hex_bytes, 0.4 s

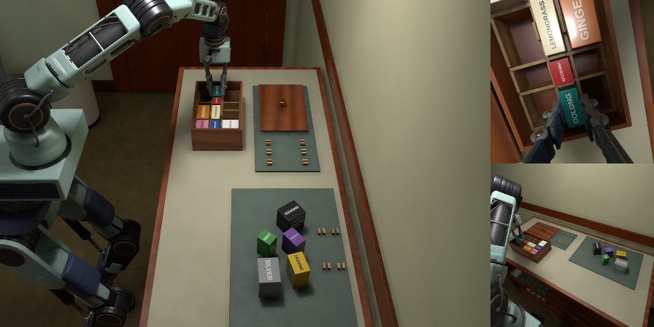R -91 990 1350, 0 100 0, -100 0 -1, 25. Base. Camera 1077, 0 71 71, 100 -1 0

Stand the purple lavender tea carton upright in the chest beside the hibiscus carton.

7FE801807800800800B5B800800800
